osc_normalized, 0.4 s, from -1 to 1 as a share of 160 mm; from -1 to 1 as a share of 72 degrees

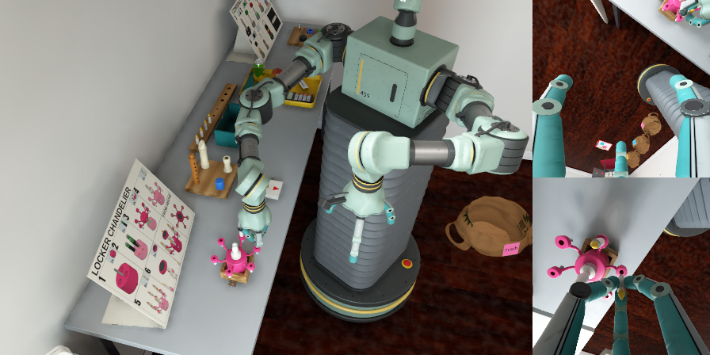R 611 -30 142, 0 0 -100, -49 87 0, 8, tips 0 -12 147, 11 7 147, -11 6 146. L 555 260 402, 0 0 -100, 0 -100 0, 142, tips 0 82 147, 71 -41 147, -71 -41 147. Base. Camera 1138 566 1236, -48 -50 -72, -70 71 -2

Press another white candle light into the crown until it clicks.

[-0.009, -0.014, -0.051, 0.000, 0.000, 0.000, 1.00, 0.000, 0.000, 0.000, 0.000, 0.000, 0.000, 0.000, 0.000, 0.000, 0.000, 0.000, 0.000, 0.000, 0.000, 0.000, -1.00, 0.000, 0.000, 0.000, 0.000, 0.000, 0.000, 0.000, 0.000, 0.000, 0.000, 0.000, 0.000]
